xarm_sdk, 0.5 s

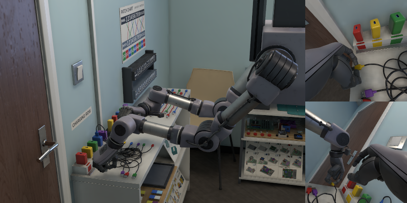R 617 41 155, 29 75 -59, 28 53 80, 7, tips 21 28 125, 22 66 125, 5 34 76, -11 32 67, -26 33 61. L 649 175 27, -6 -24 -97, -90 -40 15, 4, tips 15 -33 108, 22 -58 110, 5 -45 63, -12 -42 56, -28 -39 51. Base. Camera 107 1384 785, 26 -91 -34, -96 -26 -3
right.set_servo_cartesian([616.8, 41.4, 155.2, 126.6, -3.3, 156.4])
right.set_gripper_position(62)
right.move_thumb(21.2, 28.0, 124.7)
right.move_index(22.2, 65.9, 124.9)
right.move_middle(5.0, 33.9, 76.2)
right.move_ring(-10.6, 32.3, 67.1)
right.move_little(-26.0, 32.7, 60.7)
left.set_servo_cartesian([649.0, 174.7, 26.6, 171.1, -10.9, -64.3])
left.set_gripper_position(33)
left.move_thumb(15.4, -32.9, 108.1)
left.move_index(21.9, -58.2, 109.9)
left.move_middle(5.0, -45.1, 62.7)
left.move_ring(-11.7, -42.0, 56.4)
left.move_little(-27.6, -39.3, 51.5)
base.move(0.0, 0.0, 0.0)

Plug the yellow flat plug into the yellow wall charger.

right.set_servo_cartesian([616.4, 41.2, 155.0, 126.6, -3.3, 156.4])
right.set_gripper_position(60)
right.move_thumb(21.1, 28.1, 124.7)
right.move_index(22.2, 66.3, 125.0)
right.move_middle(5.0, 33.7, 76.7)
right.move_ring(-10.1, 31.7, 67.9)
right.move_little(-26.3, 32.7, 60.8)
left.set_servo_cartesian([646.4, 167.4, 27.0, 171.1, -10.9, -64.3])
left.set_gripper_position(0)
left.move_thumb(16.7, -39.5, 105.6)
left.move_index(20.9, -51.5, 106.6)
left.move_middle(5.0, -45.1, 62.6)
left.move_ring(-11.7, -43.0, 55.4)
left.move_little(-27.5, -39.8, 50.9)
base.move(3.7, 7.7, 0.0)
